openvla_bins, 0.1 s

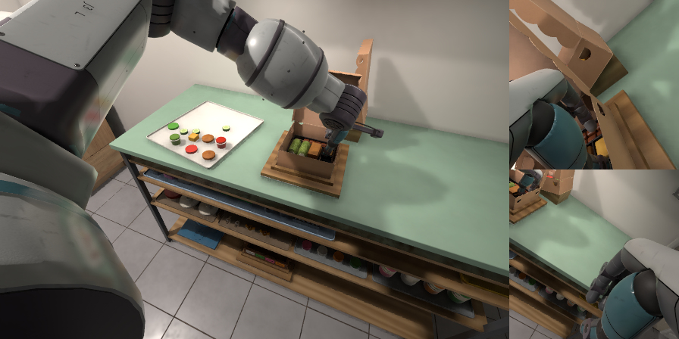R 433 172 176, 0 72 70, 37 -65 66, 22, tips 21 36 153, 30 80 154, 6 79 154. L 247 -80 761, -8 61 79, -39 70 -59, 23, tips 22 -28 153, 23 -88 155, 9 -55 90. Base. Head 44 44. Camera 538, 0 -72 -69

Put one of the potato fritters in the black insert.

128 128 128 128 128 128 48 128 128 128 128 128 128 128 128 128 128 128 128 128 128 128 48 128 128 128 128 128 128 128 128 128 128 128 128 128 128
